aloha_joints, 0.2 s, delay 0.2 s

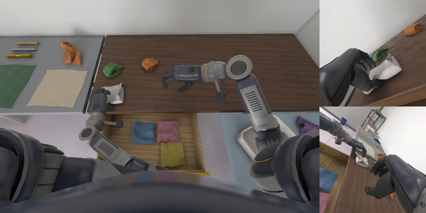R joints 58 41 -70 111 85 -73 -41, 402 -52 972, 8 38 -92, 20 90 39, 40, tips 15 19 125, 21 74 125, 4 74 125, -13 75 122, -28 77 109. L joints 88 -39 -31 110 65 -51 -98, 435 264 830, 64 6 -77, -76 -7 -64, 34, tips 14 -22 125, 21 -71 125, 4 -71 126, -12 -72 121, -28 -74 109. Torso joints 572. Base. Head 0 63. Camera 95 -1 1413, 45 0 -89, 0 -100 0
[1.528, -0.688, -0.544, 1.921, 1.133, -0.884, -1.706, 0.36, 0.014, -0.022, 0.125, 0.021, -0.071, 0.125, 0.004, -0.071, 0.126, -0.012, -0.072, 0.121, -0.028, -0.074, 0.109, 1.011, 0.723, -1.228, 1.944, 1.485, -1.273, -0.708, 0.42, 0.015, 0.019, 0.125, 0.021, 0.074, 0.125, 0.004, 0.074, 0.125, -0.013, 0.075, 0.122, -0.028, 0.077, 0.109, 0.572, 0.000, 0.000, 0.000, 0.001, 1.101]

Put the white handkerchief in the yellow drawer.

[1.528, -0.688, -0.543, 1.918, 1.138, -0.883, -1.711, 0.20, 0.015, -0.030, 0.125, 0.021, -0.064, 0.125, 0.004, -0.062, 0.125, -0.012, -0.065, 0.121, -0.028, -0.065, 0.109, 1.012, 0.723, -1.228, 1.945, 1.485, -1.273, -0.707, 0.42, 0.015, 0.019, 0.124, 0.021, 0.075, 0.125, 0.004, 0.074, 0.125, -0.013, 0.075, 0.122, -0.028, 0.076, 0.109, 0.572, 0.000, 0.000, 0.000, 0.000, 1.101]
